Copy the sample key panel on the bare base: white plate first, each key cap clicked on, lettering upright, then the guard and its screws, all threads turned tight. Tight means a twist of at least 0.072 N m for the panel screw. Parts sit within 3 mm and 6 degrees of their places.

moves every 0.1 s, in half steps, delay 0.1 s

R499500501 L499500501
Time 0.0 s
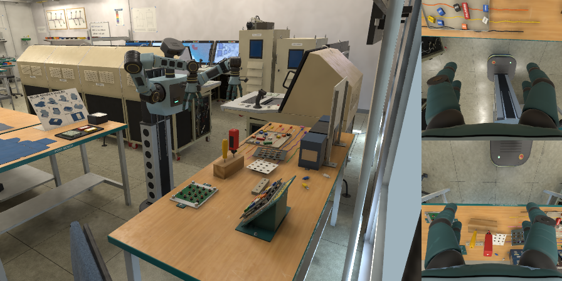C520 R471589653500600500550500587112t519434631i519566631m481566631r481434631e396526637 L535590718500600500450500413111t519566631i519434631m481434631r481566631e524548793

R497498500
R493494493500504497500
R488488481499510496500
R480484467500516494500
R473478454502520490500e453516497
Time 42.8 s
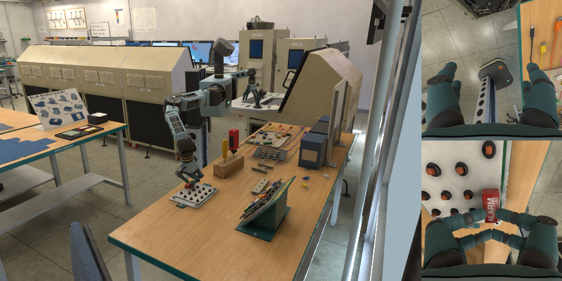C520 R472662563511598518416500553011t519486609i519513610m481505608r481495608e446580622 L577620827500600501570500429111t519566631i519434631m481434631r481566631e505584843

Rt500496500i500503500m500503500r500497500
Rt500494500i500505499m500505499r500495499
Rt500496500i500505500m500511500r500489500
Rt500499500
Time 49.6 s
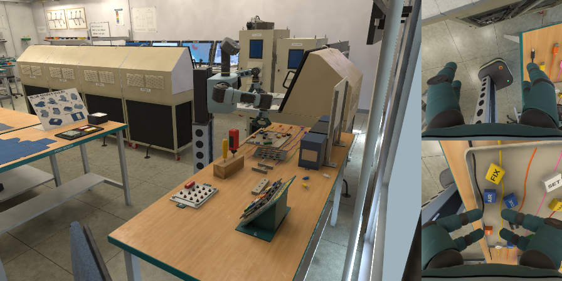C520 R586657753488598483582500443024t519480609i519520609m481520609r481480609e577591688 L587620845500600500570500429111t519566631i519434631m481434631r481566631e515584861

R494548503500504500500
R497540500t500505500i500495500m500495500r500505500
R497524500
Rt500505500i500495500m500495500r500505500
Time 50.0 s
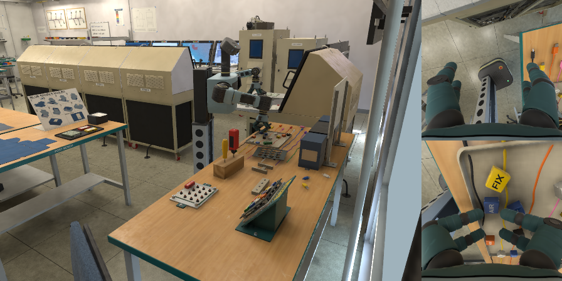C520 R585665753487598483581500441019t519483609i519518609m481518609r481482609e576595689 L587620845500600500570500429111t519566631i519434631m481434631r481566631e515584861

Rt500505500i500495500m500495500r500505500
Rt500499500i500498500m500495500r500505500
Rt500499500i500501500m500495500r500505500
Rm500495500r500505500
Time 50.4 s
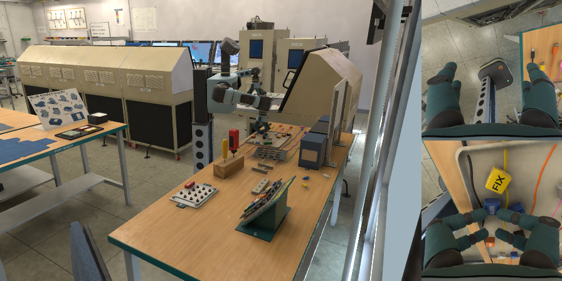C520 R585666753488598483581500441013t519486609i519514609m481512609r481488609e576595689 L587620845500600500570500429111t519566631i519434631m481434631r481566631e515584861

Rm500495500r500505500
Rm500495500r500505500
Rm500497500r500503500
Rt500503498i500496498m500497497r500502498
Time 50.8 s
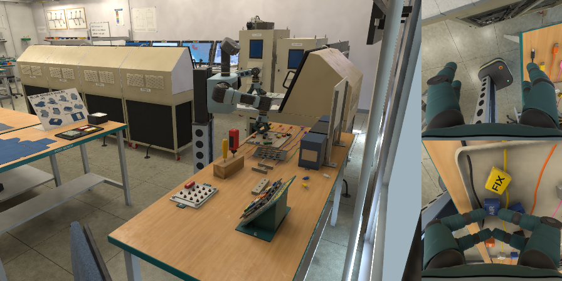C520 R585666753488598483581500441015t519485609i519516609m481507610r481493609e576595689 L587620845500600500570500429111t519566631i519434631m481434631r481566631e515584861

Rr500502497
R497496497t500503498i500495498m500497497r500503497
R499482496t500503499
R500464492500502500500i500495498m500496498r500504498
R504454472500510500500
R508454444500518500500
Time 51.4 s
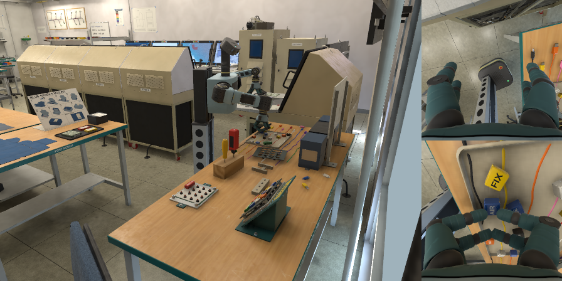C520 R585663753488598483581500441011t519487608i519514609m481506608r481494608e576594688 L587620845500600500570500429111t519566631i519434631m481434631r481566631e515584861

R516456406500530500500t500504498i500494496m500495497r500505497
R520456378500538500500t500505497i500493495m500494496r500506496
R520458359499544501500i500492494m500493495r500506495
R517458353499548501500t500506496i500491494m500493494r500507495
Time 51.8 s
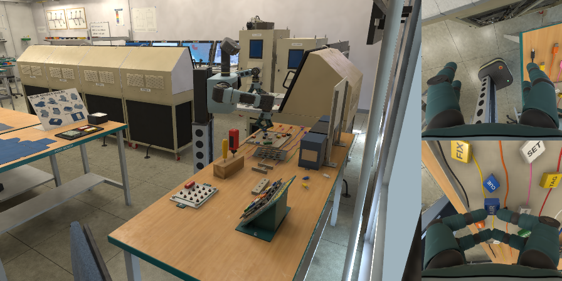C520 R588655738486598486570500429011t519487609i519514609m481506608r481494608e577589672 L587620845500600500570500429111t519566631i519434631m481434631r481566631e515584861

R511460350499550501500t500507496i500490493m500492494r500508494
R504462349499552501500i500489493
R496464348499554501500t500507495i500489492m500491493r500509493
R488468348497556503500t500508495i500488492
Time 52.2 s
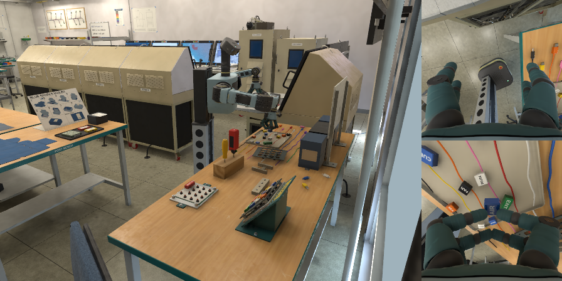C520 R591647709482598493542501409011t519487609i519514609m481505608r481495608e564584642 L587620845500600500570500429111t519566631i519434631m481434631r481566631e515584861

R480472349497558503500
R472476349499558501500
R465478350499560501500
R459482350499562501500
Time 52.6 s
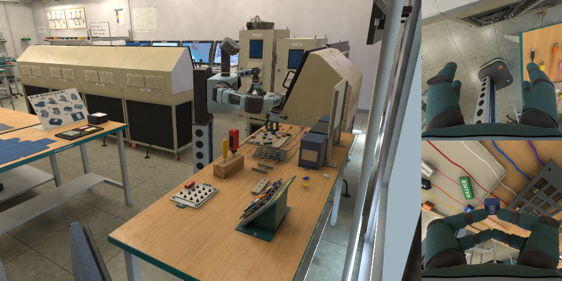C520 R588642685481598498512501401011t519487609i519515609m481505608r481495608e550582627 L587620845500600500570500429111t519566631i519434631m481434631r481566631e515584861

R455486351500564503500
R452490351500564503500
R449492351499566501500
R448496352497568503500
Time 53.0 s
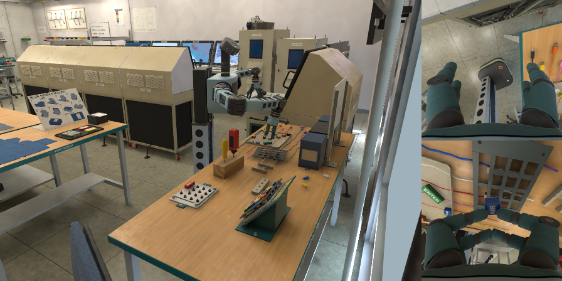C520 R581639658481598507473502404011t519487609i519515609m481505608r481495608e525580616 L587620845500600500570500429111t519566631i519434631m481434631r481566631e515584861

R446498354497570503500
R442502355499570501500
R436506357499572501500
R430508360499572501500
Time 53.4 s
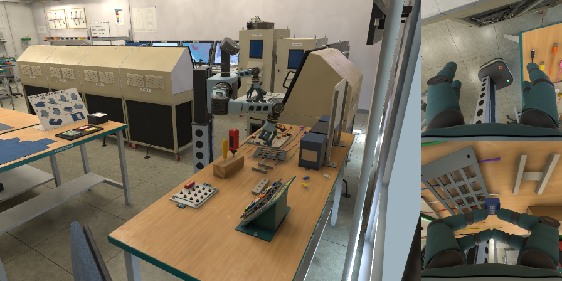C520 R572639632485598514435501424011t519487609i519515609m481505608r481495608e505579615 L587620845500600500570500429111t519566631i519434631m481434631r481566631e515584861

R422512365499572501500
R412518372499572501500e427496518
R401522382499572501500e430498521
R392526390499570501500e433500524
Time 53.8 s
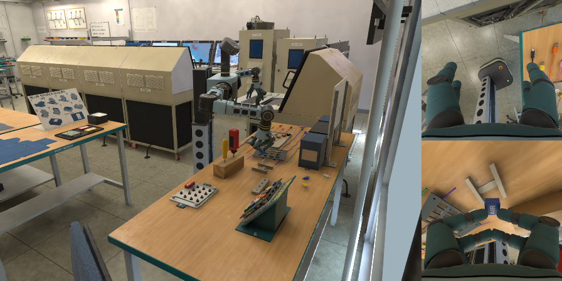C520 R559641608493598520408501460011t519487609i519515609m481505608r481495608e490578617 L587620845500600500570500429111t519566631i519434631m481434631r481566631e515584861

R384528401499568501500e437496526
R378532409499566501500e442496526
R373534419499564501500e447496528
R371536426499562501500t500507495i500487490e452498528
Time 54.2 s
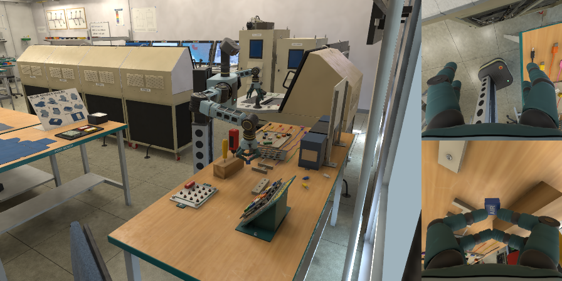C520 R539646589501598522400501503011t519487609i519515609m481505608r481495608e479577622 L587620845500600500570500429111t519566631i519434631m481434631r481566631e515584861

R370536433499558501500e459502524
R375534439499554501500e469502520
R399526452499544501500e480502513
R425520466497532503500e486504508
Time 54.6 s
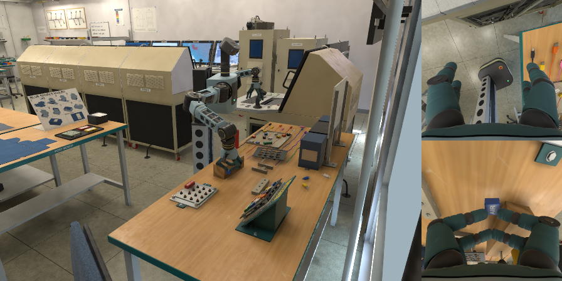C520 R516653576509597520408501539011t519487609i519515609m481505608r481495608e471578626 L587620845500600500570500429111t519566631i519434631m481434631r481566631e515584861

R458510481
Rt500506496i500488491m500492494r500508494
R497500500499502501500t500504498i500491494m500495497r500505497
Rt500502499i500493495m500497498r500503498
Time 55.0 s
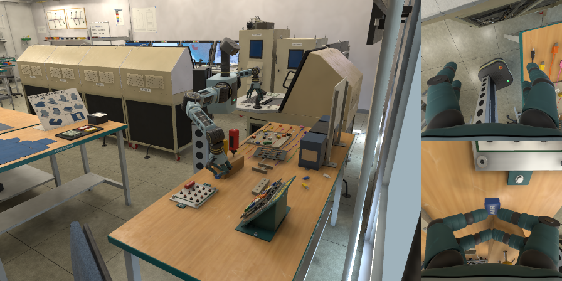C520 R506655571511598518414500552011t519487609i519515609m481505608r481495608e470578627 L587620845500600500570500429111t519566631i519434631m481434631r481566631e515584861

hold
R500498500t500503498 B500499500
Ri500494496 B497491500
B493477500
